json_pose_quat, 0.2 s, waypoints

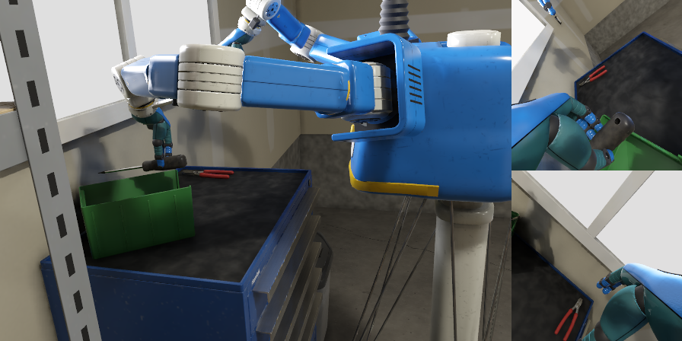R 497 -111 319, 0 0 -100, 100 0 0, 96, tips 15 -12 123, 21 106 124, 4 106 125. L 559 199 169, -4 11 -99, -31 94 12, 25, tips 15 -27 124, 22 -67 125, 4 -66 126. Camera -4 1090 461, 33 -89 -31, -94 -33 -7
{"right": {"position": [0.497, -0.111, 0.319], "rotation": [0.000, -0.707, -0.707, 0.001], "gripper": 0.096, "thumb": [0.015, -0.012, 0.123], "index": [0.021, 0.106, 0.124], "middle": [0.004, 0.106, 0.125]}, "left": {"position": [0.559, 0.199, 0.169], "rotation": [0.009, 0.156, -0.986, -0.058], "gripper": 0.025, "thumb": [0.015, -0.027, 0.124], "index": [0.022, -0.067, 0.125], "middle": [0.004, -0.066, 0.126]}}

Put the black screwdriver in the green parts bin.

{"right": {"position": [0.498, -0.111, 0.319]}, "left": {"position": [0.563, 0.233, 0.172], "rotation": [0.010, 0.169, -0.983, -0.066], "gripper": 0.010, "thumb": [0.019, -0.061, 0.110], "index": [0.020, -0.042, 0.116], "middle": [0.004, -0.053, 0.120]}}
